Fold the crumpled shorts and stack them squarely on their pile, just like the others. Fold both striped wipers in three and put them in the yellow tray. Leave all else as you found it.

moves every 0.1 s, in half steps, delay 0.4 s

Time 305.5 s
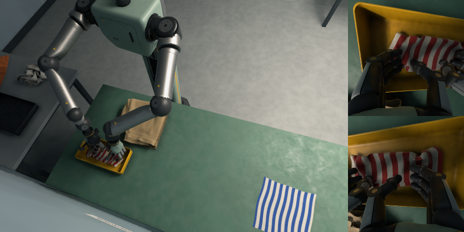C561 R351811367504596473407514535018t500482645i523517647m500517647r477517646e317702444 L377811357479596482407486534018t500519645i523483647m500483646r477484646e459709379

L517502497498500497500r500492503
L517502497498500497500
Rm500501500r500501501 L517502497498500497500r500490503
L515502498498502497500r500489503
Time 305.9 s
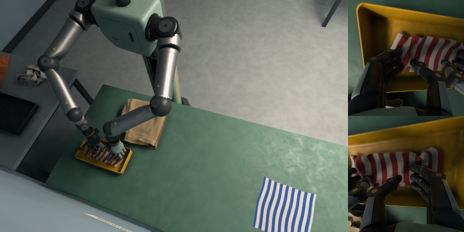C561 R351811367504596473407514535017t500482645i523517647m500517647r477517646e317702444 L378811357480596482407487534018t500519645i523483647m500483646r477486646e459709379

L512502497498502497500
Rm500501499 L511502498r500488503
hold
Rm500501500 Lr500488503
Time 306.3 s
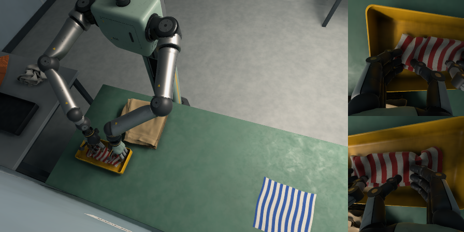C561 R351811367504596473407514535017t500482645i523517647m500517647r477517647e317702444 L380811356482596481407489534018t500519645i523483647m500483646r477487646e460709378

hold
Lr500488503
R499498503
R495496503r500502500
R491496505m500501501 Lr500488503
R490496506
R487498506
